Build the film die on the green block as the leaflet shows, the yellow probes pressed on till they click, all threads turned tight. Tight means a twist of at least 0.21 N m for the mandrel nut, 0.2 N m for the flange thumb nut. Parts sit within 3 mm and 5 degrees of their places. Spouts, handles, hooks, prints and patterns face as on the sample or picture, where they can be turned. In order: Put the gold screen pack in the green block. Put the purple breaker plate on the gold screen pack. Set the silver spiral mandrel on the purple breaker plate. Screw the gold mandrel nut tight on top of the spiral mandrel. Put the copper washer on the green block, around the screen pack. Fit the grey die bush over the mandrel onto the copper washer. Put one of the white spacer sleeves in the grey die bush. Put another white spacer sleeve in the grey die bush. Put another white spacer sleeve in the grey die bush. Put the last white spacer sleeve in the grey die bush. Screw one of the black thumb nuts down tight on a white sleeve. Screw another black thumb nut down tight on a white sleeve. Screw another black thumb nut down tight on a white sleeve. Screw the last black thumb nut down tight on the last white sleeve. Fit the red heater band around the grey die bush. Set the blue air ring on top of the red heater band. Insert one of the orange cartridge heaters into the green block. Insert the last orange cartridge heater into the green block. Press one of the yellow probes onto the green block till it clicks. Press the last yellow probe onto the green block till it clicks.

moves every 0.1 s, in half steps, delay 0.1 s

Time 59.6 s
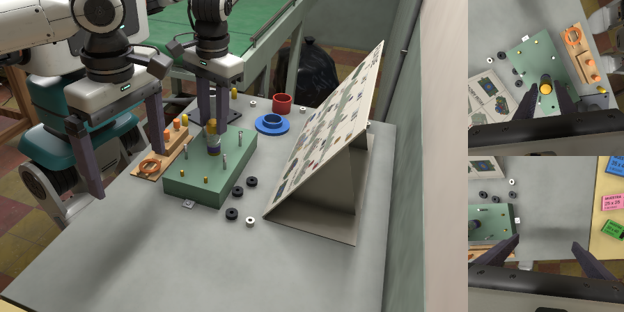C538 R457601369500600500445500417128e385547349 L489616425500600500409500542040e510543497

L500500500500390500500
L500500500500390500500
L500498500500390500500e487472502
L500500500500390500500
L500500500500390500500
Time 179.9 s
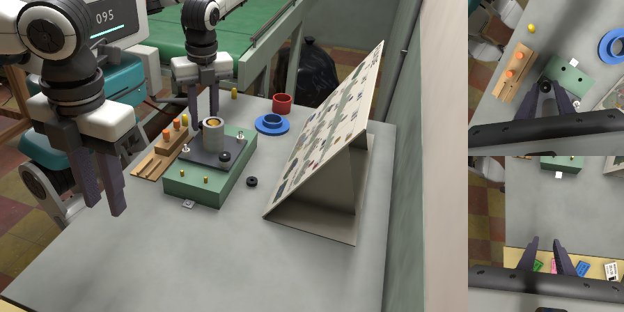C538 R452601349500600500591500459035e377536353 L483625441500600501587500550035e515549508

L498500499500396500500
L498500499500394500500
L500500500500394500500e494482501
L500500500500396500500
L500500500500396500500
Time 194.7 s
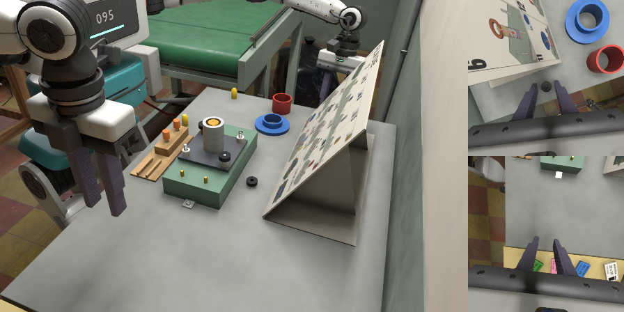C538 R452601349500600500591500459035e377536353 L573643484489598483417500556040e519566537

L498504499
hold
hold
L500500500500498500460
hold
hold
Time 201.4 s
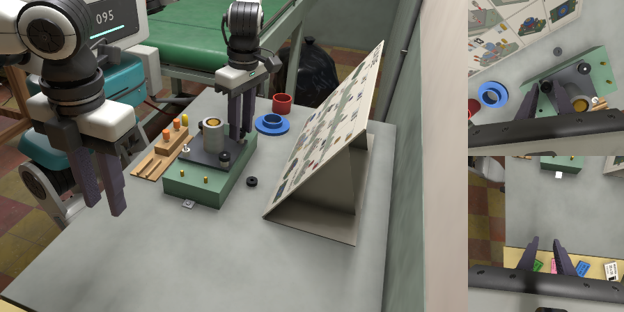C538 R452601349500600500591500460035e377536353 L505625431500600500448500415035e512543505

L500498500500404500500
L500500500500404500500
L500500500500404500500
L500500500500404500500
L500500500500426500500
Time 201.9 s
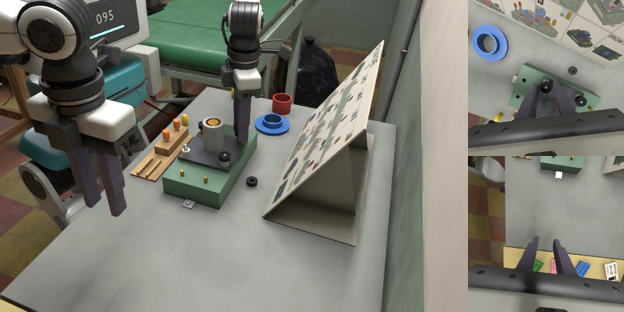C538 R452601349500600500591500459035e377536353 L505624431500600500535500406035e510537504

L500500500500464500500
hold
hold
L500500500500500500465
hold
hold
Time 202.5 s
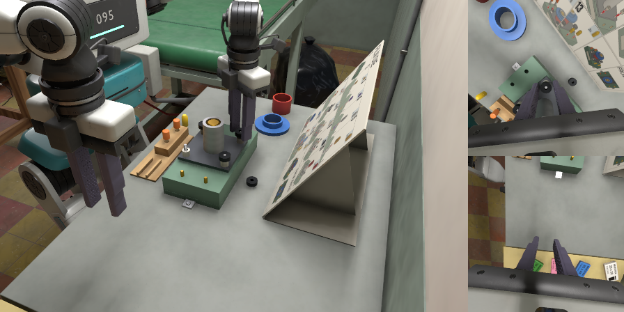C538 R452601349500600500591500459035e377536353 L505624431500600500557500418035e510536504

hold
hold
hold
L500500500500508500500
L500500500500544500500
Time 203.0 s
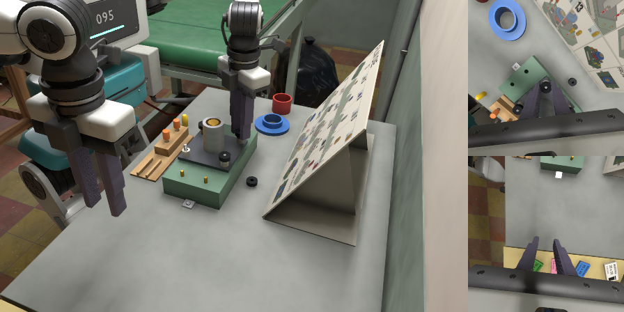C538 R452601349500600500591500459035e377536353 L505624431500600500555500417024e510537504

L500500500500584500500e506512501
L500500500500602500500
L500500500500606500500
L500500500500606500500
L500500500500606500500
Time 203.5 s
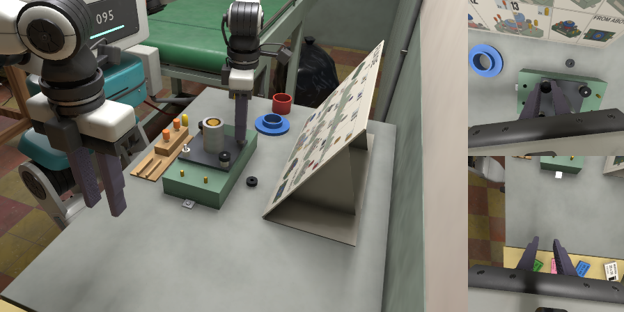C538 R452601349500600500591500459035e377536353 L505624431500600500469500405024e512541505

L500500500500606500500
L500500500500606500500e505512503
L500500500500606500500
L500500500500606500500
L502500501500606500500
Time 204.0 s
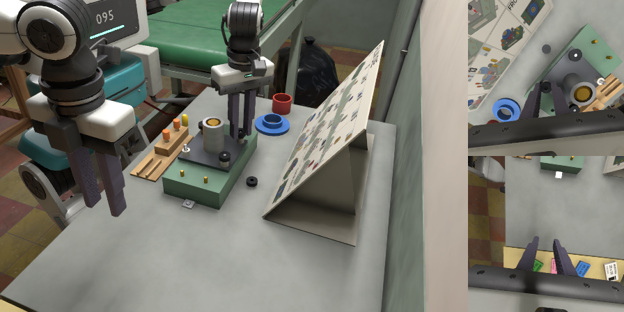C538 R452601349500600500591500459035e377536353 L505625431500600500401500484024e514546505

L502500501498606499500
L502500501500606500500
L502500501500606500500e503508502
L502500501500606500500
L502500501500606500500
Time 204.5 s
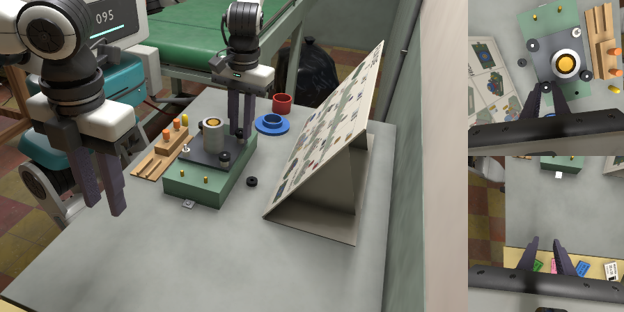C538 R452601349500600500591500460035e377536353 L505625431500600500426500567024e515550505

L502500501500606500500
L502500501500606500500
L502500501500606500500
L502500501500606500500e502508501
L502500501500606500500
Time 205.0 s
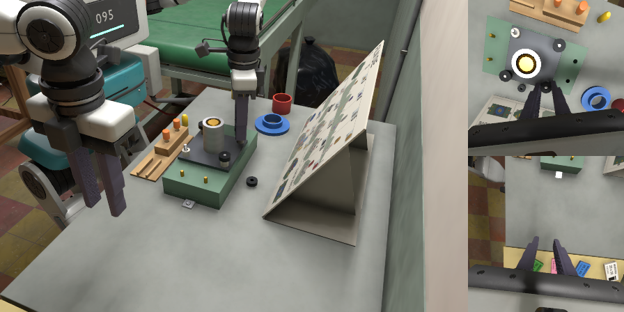C538 R452601349500600500591500459035e377536353 L505625431500600500516500599024e516554506

L502500501500606500500
L502500501500606500500
L502500501500606500500e501502503
L502500501500606500500
L502500501500600500500
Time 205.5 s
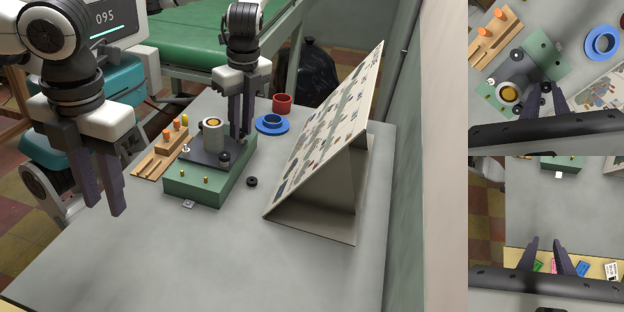C538 R452601349500600500591500459035e377536353 L505625431500600500595500532024e516556506

L502500501500562500500
L500500500500522500500
hold
hold
L502500501500500500511
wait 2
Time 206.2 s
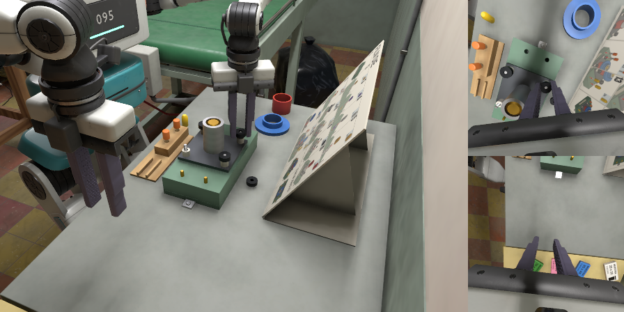C538 R452601349500600500591500459035e377536353 L505625431500600500599500513024e517557506

hold
L498500499
hold
L498500499500476500500
L500500500500434500500
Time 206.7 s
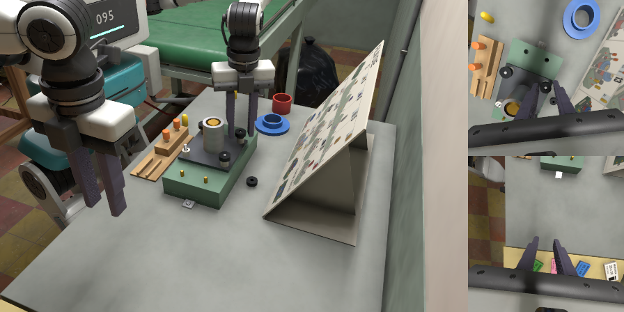C538 R452601349500600500591500460035e377536353 L505625431500600500598500520035e517557506

L500500500500406500500
L500500500500398500500
L500500500500396500500e497484501
L500500500500396500500
L498500499500396500500
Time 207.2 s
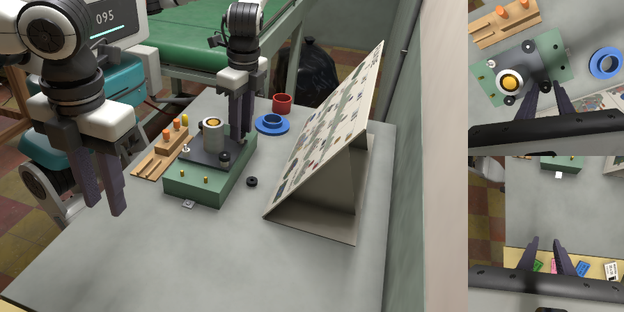C538 R452601349500600500591500460035e377536353 L505625431500600500542500591035e516554506

L500500500500396500500
L500500500500396500500
L500500500500396500500
L500500500500396500500e496484502
L500500500498396499500
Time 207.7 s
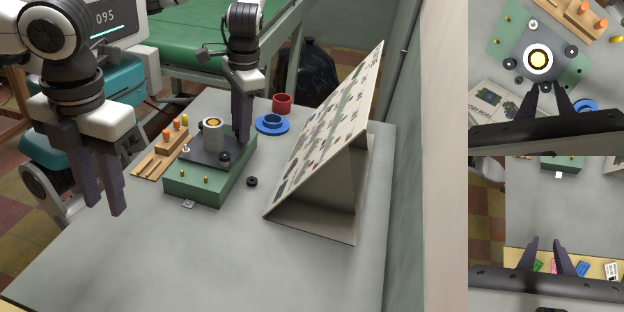C538 R452601349500600500591500459035e377536353 L505625431500600501448500585035e515551505

L500500500498396499500
L500498500499396502500
L500500500499396502500
L500500500500396500500e496484500
L500500500500396500500
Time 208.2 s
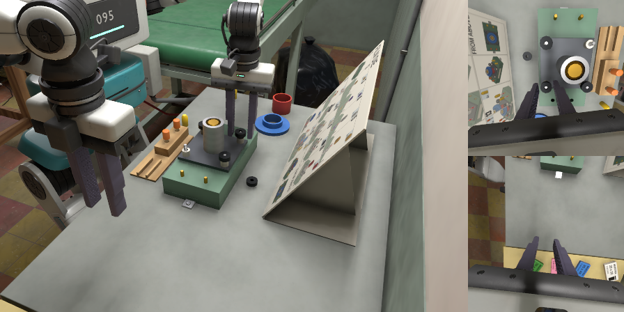C538 R452601349500600500591500459035e377536353 L505625431500600500400500505035e515548506

L500498500500396500500
L500500500500396500500e493482496
L500500500500396500500
L498500499500396500500
L500500500500396500500
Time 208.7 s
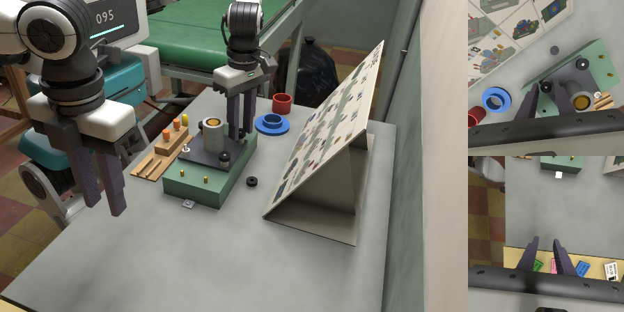C538 R452601349500600500591500460035e377536353 L505625431500600500440500420035e513543505

L500500500500396500500e490478496
L500500500500396500500
L500498500500396500500
L500500500500396500500
L500500500500396500500
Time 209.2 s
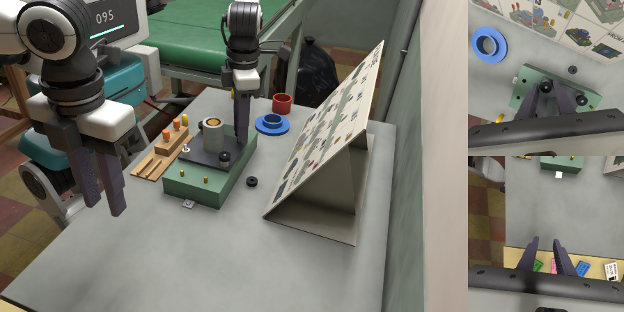C538 R452601349500600500591500459035e377536353 L505625431500600500542500409035e511538504

L500500500500396500500e485476493
L500500500499418502500
L500500500500460500500
hold
hold
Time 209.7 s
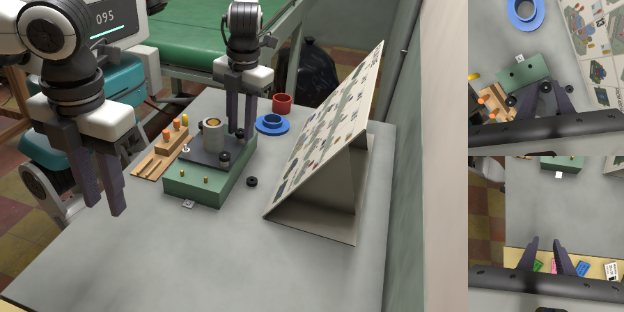C538 R452601349500600500591500459035e377536353 L505625431500600500579500439035e508534503

hold
L500500500499500502465
hold
hold
hold
hold
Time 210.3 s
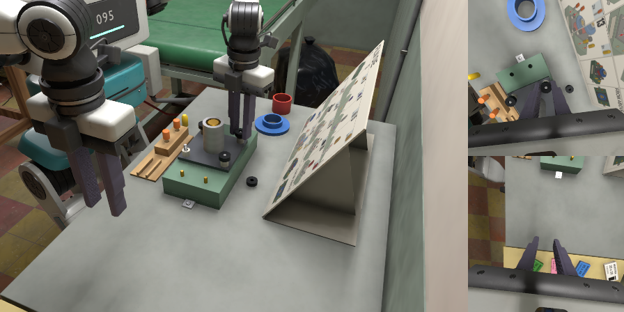C538 R452601349500600500591500460035e377536353 L505625431500600499579500439024e509535504

hold
L500500500500524500500
L500500500501566498500
L500500500501594498500
L500500500500602500500
L500500500500604500500
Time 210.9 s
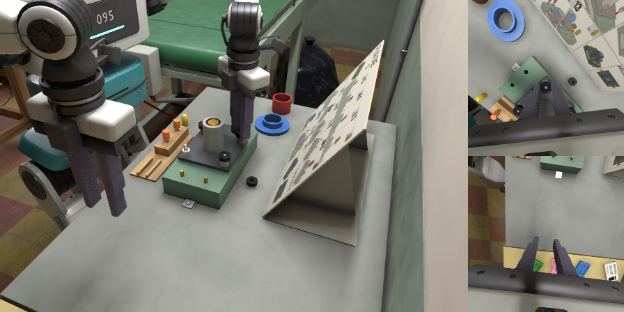C538 R452601349500600500591500460035e377537353 L505625431500600500539500408024e511539504

L500500500500604500500
L500500500500604500500e506514501
L500500500500604500500
L500500500500604500500
L500500500500604500500
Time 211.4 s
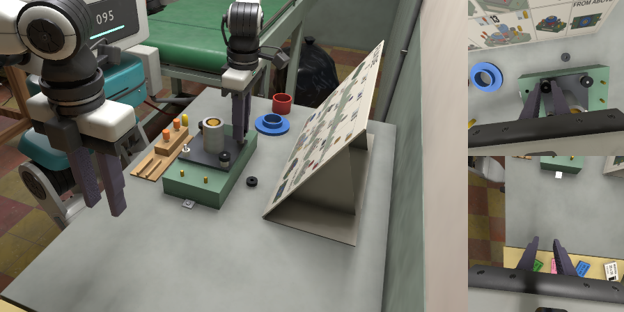C538 R452601349500600500591500459035e377537353 L505625431500600500445500416024e513544505

L500500500500604500500
L500500500500604500500
L500500500500604500500e503508502
L500500500500604500500
L500500500498604499500
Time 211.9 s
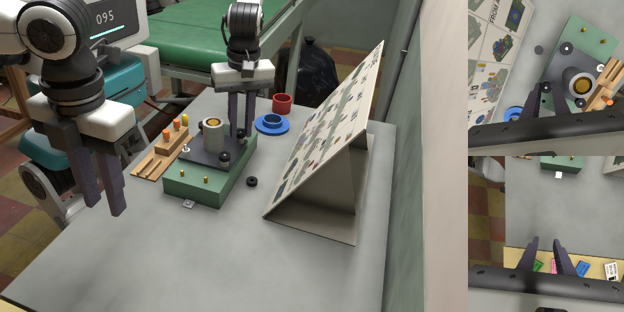C538 R452601349500600500591500460035e377536353 L505625431500600500400500508024e514548505

L502500501498604499500
L502500501500604500500
L502500501500604500500
L502500501500604500500e502506501
L502500501500604500500
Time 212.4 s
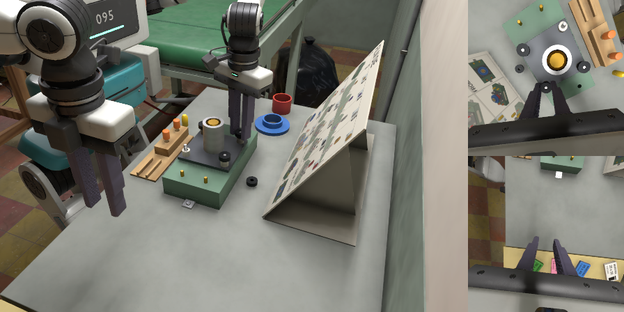C538 R452601349500600500591500459035e377536353 L505625431500600500443500582024e515552506

L502500501498604499500
L502500501498604499500
L502500501500604500500
L503500499500604500500
L503500499498604499500e502504501
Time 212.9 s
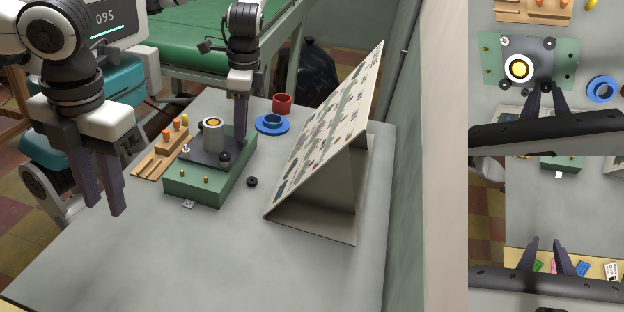C538 R452601349500600500591500459035e377536353 L505625431500600500536500593024e516555506

L503500499498604499500
L501500498500604500500
L501500498500604500500
L501500498498582499500
L501500498498540499500
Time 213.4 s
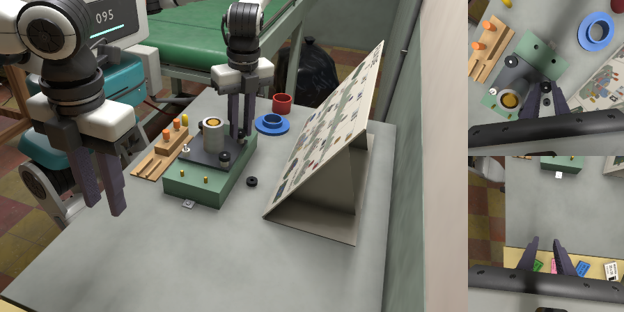C538 R452601349500600500591500460035e377536353 L505625431500600500597500524024e517557506

hold
hold
L501500498500500500511
hold
hold
L500500500
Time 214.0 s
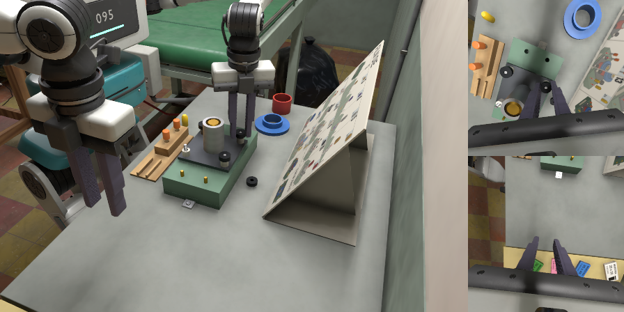C538 R452601349500600500591500459035e377536353 L505625431500600500599500514035e517557506

L499500502500492500500
L499500502500456500500
L498500499500418500500e497486501
L498500499500400500500
L500500500500396500500
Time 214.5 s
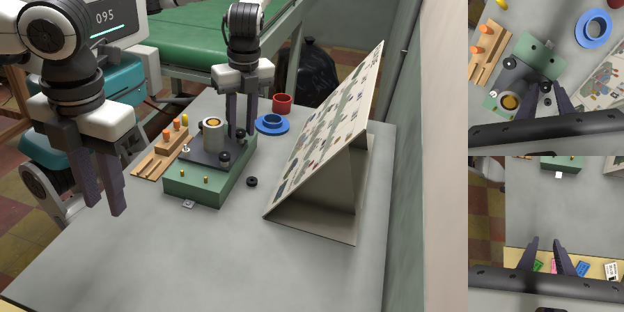C538 R452601349500600500591500459035e377536353 L505625431500600500585500553035e516555506

L500500500500396500500
L500500500500396500500
L500500500500396500500
L500500500500396500500e497486501
L500500500500396500500
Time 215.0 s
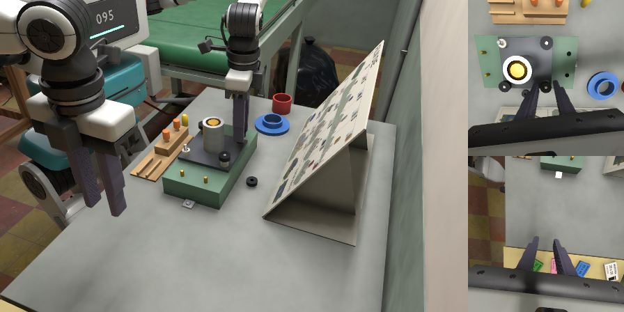C538 R452601349500600500591500459035e377536353 L505625431500600500504500600035e516553506

L500500500500396500500
L500500500500396500500
L500498500500396500500e496484502
L500500500498396499500
L500500500498396499500
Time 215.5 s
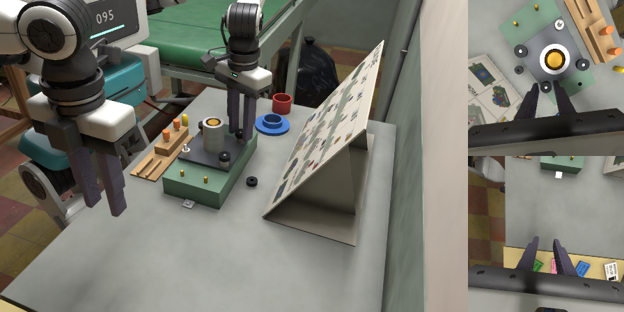C538 R452601349500600500591500460035e377536353 L505625431501600500414501551035e515549505

L500500500499396502500
L500500500499396502500
L500500500500396500500e493480496
L498500499500396500500
L500498500500396500500
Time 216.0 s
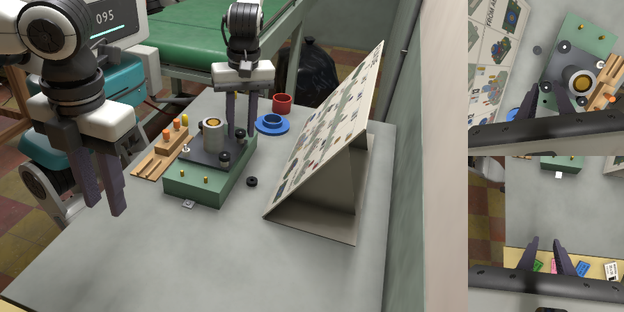C538 R452601349500600500591500459035e377536353 L505625431500600500406500466035e514546505

L500500500500396500500
L500500500500396500500
L500500500500396500500e490478496
L500500500500396500500
L500500500500396500500
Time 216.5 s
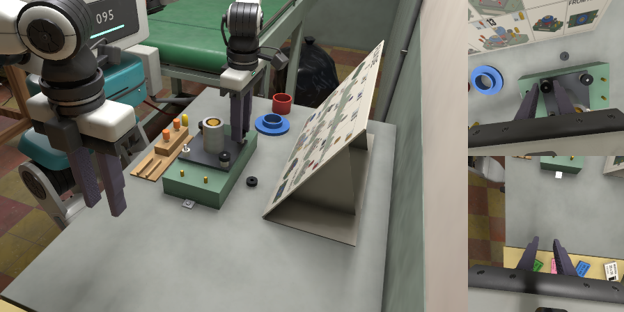C538 R452601349500600500591500459035e377536353 L505625431500600500476500403035e512541504

L500500500500396500500
L500500500500396500500
L498500499500396500500
L500500500500402500500
L500498500500438500500
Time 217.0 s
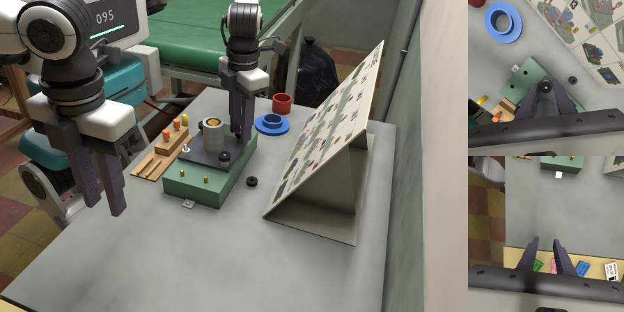C538 R452601349500600500591500459035e377536353 L505625431500600500567500426035e509536503

hold
L500500500
hold
L500500500500500500465
L500500500
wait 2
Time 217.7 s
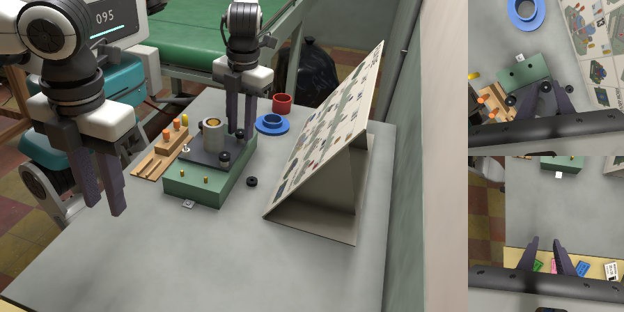C538 R452601349500600500591500460035e377536353 L505625431500600500579500439035e509536503

hold
hold
L500500500500508500500
L500500500500544500500e502504501
L500500500500582500500
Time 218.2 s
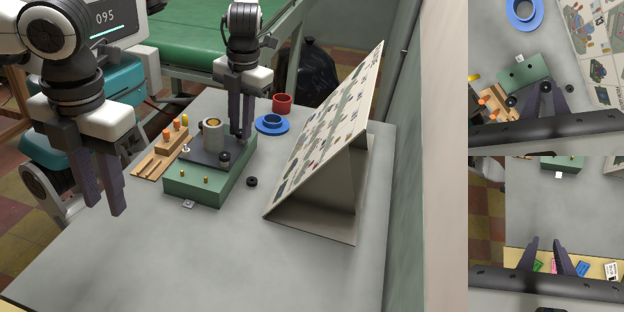C538 R452601349500600500591500459035e377536353 L505625431500600500570500428024e509536503

L500500500500600500500
L500500500500604500500
L500500500500604500500
L500500500500604500500
L501500498500604500500
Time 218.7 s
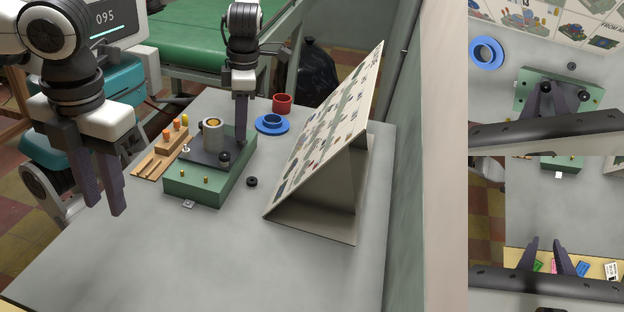C538 R452601349500600500591500459035e377536353 L505625431500600500481500402024e512542505

L501500498500604500500e504512500
L501500498500604500500
L501500498500604500500
L501500498500604500500
L501500498500606500500
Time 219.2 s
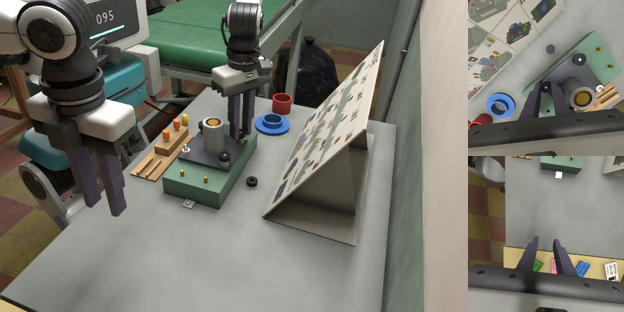C538 R452601349500600500591500459035e377537353 L505625431500600500408500460024e514546505

L501500498500606500500
L501500498498604499500e503508502
L501500498498604499500
L501500498498604499500
L501500498498604499500
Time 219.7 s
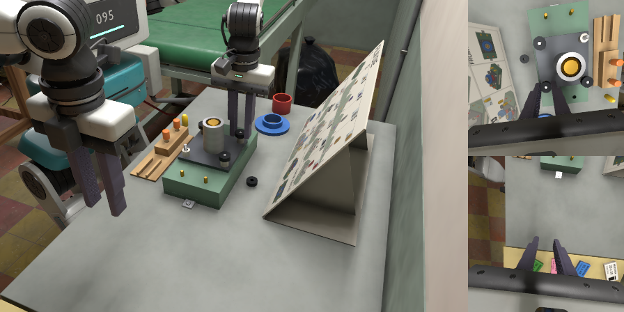C538 R452601349500600500591500460035e377536353 L505625431500600500416500554024e515550505

L501500498498604499500
L501500498498604499500
L501500498498604499500e502506501
L500500500498604499500
L500500500498604499500
